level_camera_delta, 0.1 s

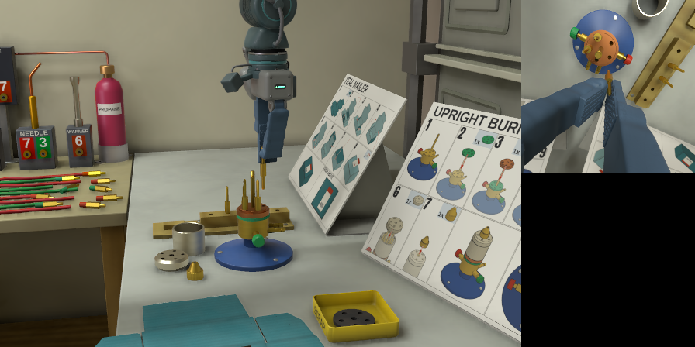R 10 259 1059, 0 100 -1, -31 1 95, 3. Base. Camera 427, 0 26 96, 100 1 0

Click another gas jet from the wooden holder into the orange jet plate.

R500504481501489499497 B500500500
